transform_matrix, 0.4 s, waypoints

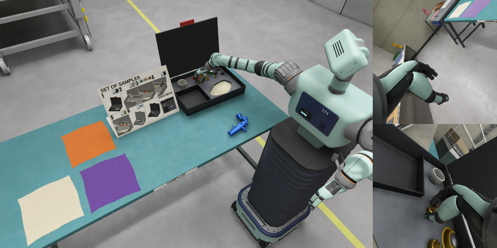R 163 -770 50, 3 -1 -100, 80 -61 3, 24, tips 13 21 105, 18 56 105, 4 58 105. L 358 271 304, 0 0 -100, -100 0 0, 50, tips 13 -8 105, 18 -71 105, 4 -71 105. Base. Camera 969 376 1180, -34 -57 -75, -85 52 0
right matrix: 0.605 0.795 0.027 0.163 0.796 -0.605 -0.012 -0.770 0.007 0.029 -1.000 0.050; gripper: 0.024; thumb: 0.013 0.021 0.105; index: 0.018 0.056 0.105; middle: 0.004 0.058 0.105
left matrix: 0.001 -1.000 0.000 0.358 -1.000 -0.001 0.001 0.271 -0.001 0.000 -1.000 0.304; gripper: 0.050; thumb: 0.013 -0.008 0.105; index: 0.018 -0.071 0.105; middle: 0.004 -0.071 0.105
base: 0.000 0.000 0.000

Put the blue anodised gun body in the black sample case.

right matrix: 0.605 0.795 0.027 0.163 0.796 -0.605 -0.012 -0.770 0.006 0.029 -1.000 0.055; thumb: 0.012 0.021 0.104; index: 0.017 0.057 0.105
left index: 0.018 -0.070 0.105
